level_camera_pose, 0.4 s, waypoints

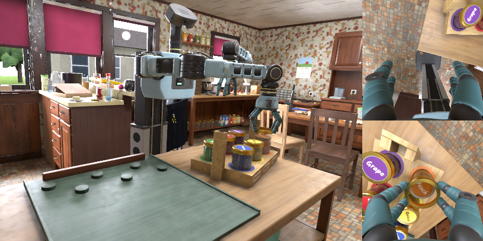R 346 199 942, 0 100 0, 98 0 -18, 54, tips 19 -35 130, 19 35 131, -19 36 131, -19 -36 131. L 238 82 1223, 0 100 0, -58 0 -81, 112, tips 19 66 131, 19 -66 131, -19 -66 131, -19 66 131. Base. Camera 340, 1 19 98, 100 -5 0
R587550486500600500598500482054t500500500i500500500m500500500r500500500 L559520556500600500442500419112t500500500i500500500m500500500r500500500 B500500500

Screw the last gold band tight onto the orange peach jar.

R586550485500600503598501482039t500515498i500475494m500475495r500525495
